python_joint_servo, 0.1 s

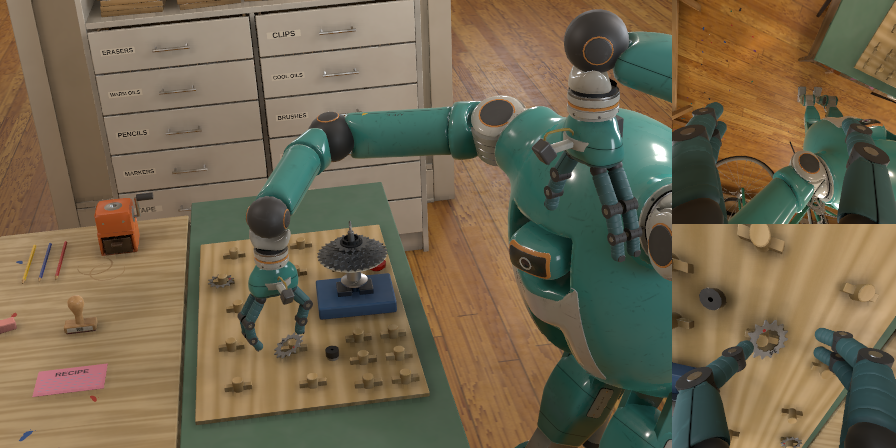R joints 87 63 -66 93 85 -85 49, 539 -235 62, 3 0 -100, 100 2 3, 68, tips 0 -43 146, 12 42 147, -12 42 147. L joints 29 137 28 96 -36 112 -56, 302 320 470, 0 0 -100, 0 -100 0, 126, tips 0 75 145, 12 -74 147, -12 -74 147. Torso joints 436. Base. Camera 1024 1226 1092, -34 -81 -47, -90 42 -7
right.servo_j([1.513, 1.099, -1.150, 1.630, 1.477, -1.490, 0.848])
right.gripper.move(0.068)
right.move_thumb(0.000, -0.043, 0.146)
right.move_index(0.012, 0.042, 0.147)
right.move_middle(-0.012, 0.042, 0.147)
left.servo_j([0.498, 2.393, 0.484, 1.669, -0.621, 1.953, -0.980])
left.gripper.move(0.126)
left.move_thumb(0.000, 0.075, 0.145)
left.move_index(0.012, -0.074, 0.147)
left.move_middle(-0.012, -0.074, 0.147)
torso.move(0.436)
base.move(0.000, 0.000, 0.000)

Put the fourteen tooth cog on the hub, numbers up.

right.servo_j([1.511, 1.098, -1.150, 1.626, 1.476, -1.488, 0.842])
